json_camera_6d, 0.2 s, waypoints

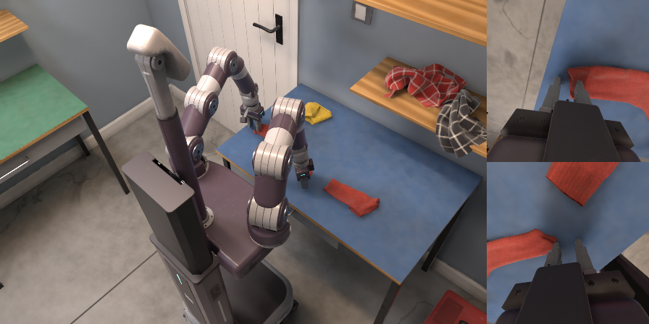R 238 77 1593, 23 62 75, 8 76 -65, 30. L 51 -161 1819, 13 60 79, 83 37 -42, 30. Base. Camera 2066, -9 -64 -76
{"right": {"position": [0.238, 0.077, 1.593], "rotation": [0.971, -0.207, -0.121, 0.080, 0.756, -0.650], "gripper": 0.030}, "left": {"position": [0.051, -0.161, 1.819], "rotation": [0.543, -0.713, 0.445, 0.830, 0.372, -0.417], "gripper": 0.030}, "base": [0.000, 0.000, 0.000]}

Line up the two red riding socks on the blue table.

{"right": {"position": [0.238, 0.082, 1.588], "rotation": [0.971, -0.206, -0.123, 0.079, 0.756, -0.650], "gripper": 0.030}, "left": {"position": [0.046, -0.164, 1.821], "rotation": [0.543, -0.712, 0.444, 0.829, 0.373, -0.416], "gripper": 0.030}, "base": [0.000, 0.000, 0.000]}
